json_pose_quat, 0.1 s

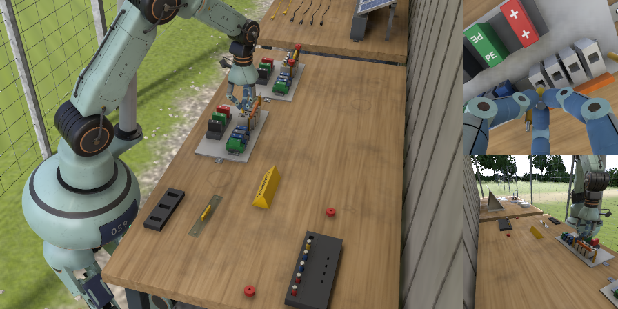R 136 486 96, 2 0 -100, 66 75 1, 5, tips 0 -11 146, 10 5 146, -8 5 146. Base. Camera 895 -664 935, -46 65 -60, 82 57 0
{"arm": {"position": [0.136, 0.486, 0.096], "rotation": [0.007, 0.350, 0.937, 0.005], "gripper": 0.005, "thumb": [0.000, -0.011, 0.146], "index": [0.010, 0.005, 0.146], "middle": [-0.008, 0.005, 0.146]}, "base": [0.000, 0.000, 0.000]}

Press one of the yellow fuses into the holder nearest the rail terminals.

{"arm": {"position": [0.136, 0.486, 0.092], "rotation": [-0.003, 0.346, 0.938, 0.007], "gripper": 0.000, "thumb": [0.000, 0.000, 0.140], "index": [-0.004, -0.004, 0.138], "middle": [0.006, -0.003, 0.137]}}
